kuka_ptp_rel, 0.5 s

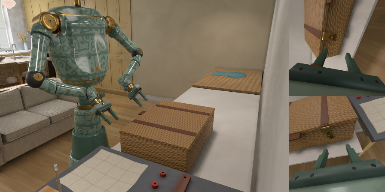R joints 16 32 -76 96 -12 -68 -72, 372 -134 926, 77 6 -64, 8 -100 1, 57. L joints 33 42 -101 102 -5 -79 46, 352 207 929, 76 2 -64, -64 -5 -76, 56. Torso joints 568. Base. Camera 1113 -931 1405, -53 80 -30, 84 55 -1

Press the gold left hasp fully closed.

R: PTP_REL {A1 0.58, A2 7.09, A3 1.87, A4 10.51, A5 11.77, A6 -3.86, A7 -5.65}
R: GRIP(70.0)
L: PTP_REL {A1 2.62, A2 7.95, A3 -0.24, A4 10.10, A5 5.38, A6 2.48, A7 -5.03}
L: GRIP(69.5)
